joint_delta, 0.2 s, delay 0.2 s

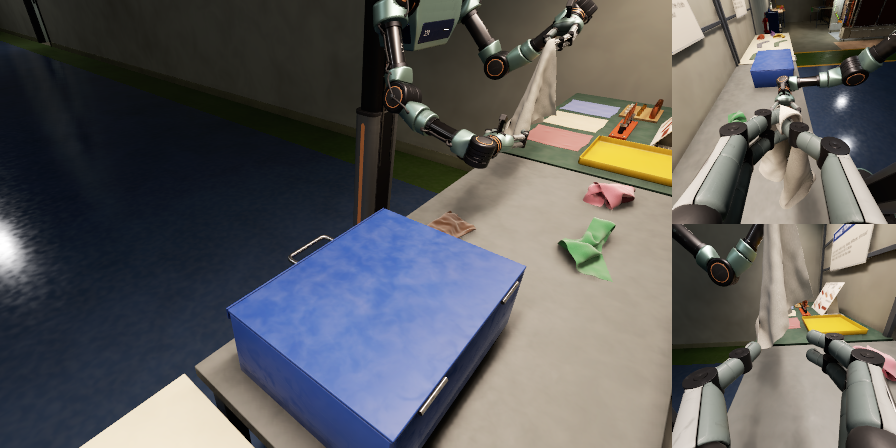R joints 22 18 57 103 -99 -10, 517 -163 1037, 0 100 -4, 100 0 0, 50, tips 0 -34 145, 12 33 147, -12 33 147. L joints 35 4 102 78 -106 39, 517 43 1272, -1 -92 -39, -99 5 -10, 0, tips 0 2 144, 12 -3 146, -12 0 146. Torso joints 849. Base. Camera 896 -1427 1458, -56 63 -54, 75 66 0

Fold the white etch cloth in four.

R500496494495501493501t500500500i500500500m500500500 L502500498486481370500t500472481i500524487m500522486 B500500500
